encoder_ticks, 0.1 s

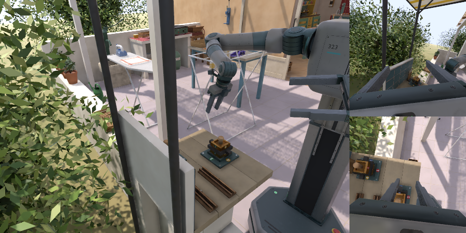R joints 70 78 -88 137 -115 98 -28, 376 -465 1030, -1 -33 -94, -100 2 0, 56. L joints 34 17 -13 134 -118 72 17, 567 20 1322, 50 -86 -12, -81 -51 30, 128. Torso joints 861. Camera 1176 265 1583, -52 -70 -49, -79 61 -4
2841,2933,1047,3607,736,3164,1727,56,2440,2247,1904,3576,702,2865,2239,128,861

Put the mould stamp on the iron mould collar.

done
